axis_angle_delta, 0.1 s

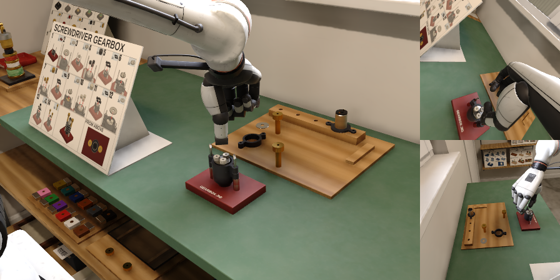R 554 -33 114, 0 0 -100, 75 66 0, 19, tips 24 38 156, 24 95 157, 9 63 104, -14 57 93, -30 55 84. Base. Camera -20 -633 566, 58 65 -49, 71 -70 -8

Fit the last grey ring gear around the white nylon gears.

position: 2.4 0.9 -0.8; rotation: 0.05 0.00 1.00 9.5; gripper: 2.8; thumb: -0.1 -0.7 0.1; index: -0.1 0.5 0.0; middle: 0.0 -0.1 0.1; ring: 0.0 0.0 0.0; little: 0.0 0.0 -0.1
